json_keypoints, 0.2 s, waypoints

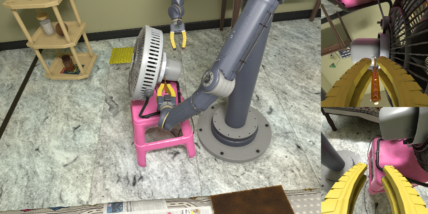R 370 -202 658, 0 77 -64, 100 0 0, 35. L 469 136 658, 2 -100 -2, 98 2 20, 10. Camera 424 1111 1589, 6 -67 -74, -100 2 -10
{"right": {"points": [369.8, -294.0, 735.3, 342.6, -202.0, 658.2, 397.2, -202.0, 658.3]}, "left": {"points": [466.4, 255.7, 660.4, 483.7, 136.1, 661.4, 454.7, 135.5, 655.5]}}

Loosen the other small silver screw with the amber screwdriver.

{"right": {"points": [369.8, -294.1, 735.4, 342.9, -202.2, 658.2, 396.7, -202.1, 658.4]}, "left": {"points": [460.1, 255.1, 659.5, 473.0, 135.5, 655.7, 453.3, 134.9, 659.2]}}
